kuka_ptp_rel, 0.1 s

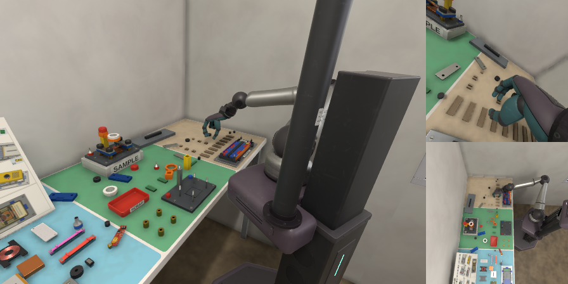R joints 70 72 83 112 -86 37 21, 546 -18 76, 4 9 -100, 90 43 8, 27, tips 15 26 124, 24 68 125, 7 68 125, -10 40 66, -22 39 60. Torso joints 624. Base. Camera -301 518 487, 77 -50 -41, -52 -85 6

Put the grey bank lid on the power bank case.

PTP_REL {A1 -4.23, A2 -0.04, A3 -0.72, A4 -3.12, A5 -0.43, A6 0.70, A7 1.56}
GRIP(27.7)
SET_torso({t1 -0.9})
